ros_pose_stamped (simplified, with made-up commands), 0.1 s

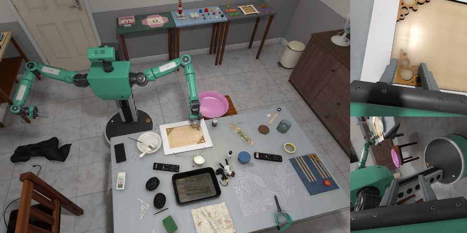R 320 -518 181, -11 88 -47, 5 -47 -88, 42. L 357 707 18, 46 7 -89, 16 -99 0, 46. Base. Camera 1407 519 1545, -61 0 -80, 2 100 -1
right_pose: {position: {x: 0.3198, y: -0.5180, z: 0.1807}, orientation: {x: -0.855, y: -0.052, z: 0.033, w: 0.515}}
right_gripper: {position: 0.0418}
left_pose: {position: {x: 0.3566, y: 0.7068, z: 0.0184}, orientation: {x: -0.968, y: -0.078, z: -0.238, w: 0.017}}
left_gripper: {position: 0.0459}
base: {forward: 0.0000, left: 0.0000, turn_left: 0.000}

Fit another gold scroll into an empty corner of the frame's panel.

right_pose: {position: {x: 0.3199, y: -0.5180, z: 0.1807}, orientation: {x: -0.855, y: -0.051, z: 0.033, w: 0.514}}
left_pose: {position: {x: 0.3566, y: 0.7065, z: 0.0187}, orientation: {x: -0.968, y: -0.077, z: -0.237, w: 0.022}}
left_gripper: {position: 0.0549}
base: {forward: 0.0001, left: -0.0002, turn_left: 0.000}
